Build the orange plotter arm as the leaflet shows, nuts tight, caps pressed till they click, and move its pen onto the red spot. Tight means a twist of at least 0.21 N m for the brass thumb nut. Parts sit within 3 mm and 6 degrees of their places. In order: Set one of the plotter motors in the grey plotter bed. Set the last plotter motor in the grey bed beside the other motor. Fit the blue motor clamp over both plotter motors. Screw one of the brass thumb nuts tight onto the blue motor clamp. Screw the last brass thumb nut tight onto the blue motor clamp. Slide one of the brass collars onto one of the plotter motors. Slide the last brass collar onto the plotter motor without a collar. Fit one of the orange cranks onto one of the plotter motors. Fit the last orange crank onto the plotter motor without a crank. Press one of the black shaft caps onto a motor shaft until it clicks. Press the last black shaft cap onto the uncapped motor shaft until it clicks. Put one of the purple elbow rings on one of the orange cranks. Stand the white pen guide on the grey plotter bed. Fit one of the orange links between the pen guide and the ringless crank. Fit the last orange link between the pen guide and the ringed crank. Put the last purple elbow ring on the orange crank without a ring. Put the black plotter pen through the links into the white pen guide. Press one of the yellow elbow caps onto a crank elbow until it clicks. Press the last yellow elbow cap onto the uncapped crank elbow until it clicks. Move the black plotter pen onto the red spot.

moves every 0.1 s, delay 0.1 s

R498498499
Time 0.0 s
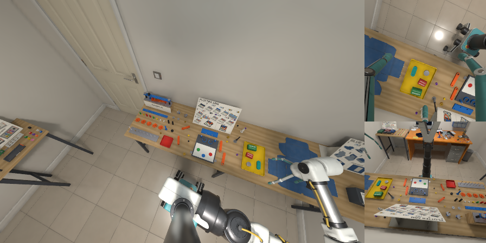C560 R653715276500600500412500547175t500404700i583548700m417548700e634655187

hold
hold
hold
R499499500
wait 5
B500502500
B501509500
R497498500 B501518500
B501527500
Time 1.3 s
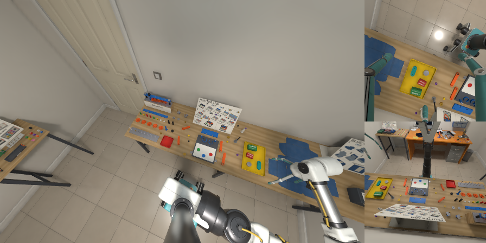C560 R652716277499600500412499547175t500404700i583548700m417548700e631655188

B502536500
B503544500
B503551500
B504556500
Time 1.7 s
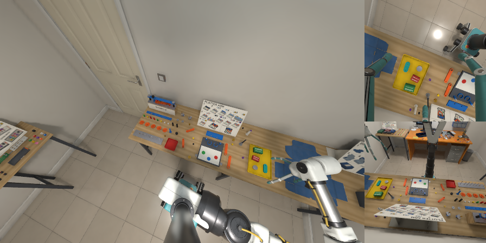C560 R650715277500600500412500547175t500404700i583548700m417548700e634655188

B504561499
B504565499
B504568500
B504570500
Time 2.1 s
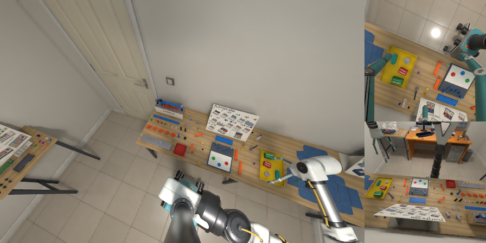C560 R651715277500600500412500547175t500404700i583548700m417548700e636655186

B504570500
B505570500
B505568500
B504566500
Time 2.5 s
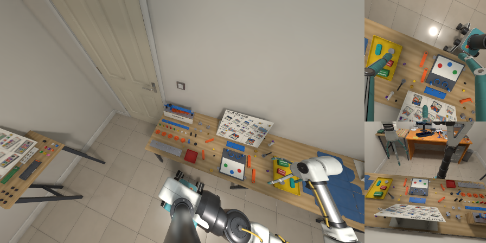C560 R653715276500600500412500547175t500404700i583548700m417548700e634655187

B503562500
B503556500
B503550500
B503543500
